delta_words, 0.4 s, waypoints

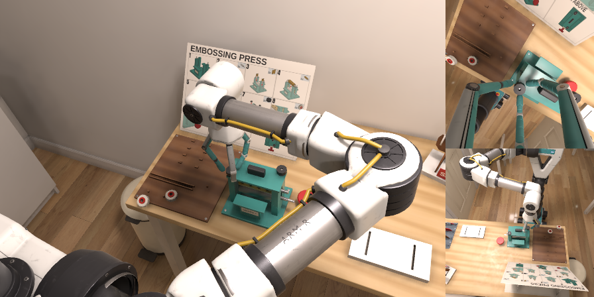R -49 788 612, 0 100 0, 93 0 -36, 33, tips 0 -24 199, 20 11 198, -19 11 199. Base. Camera 936, -7 75 66, 100 9 0

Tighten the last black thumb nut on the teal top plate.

R up 4 ccw 1 open 10t500496501i504502500m495503500 B500500500
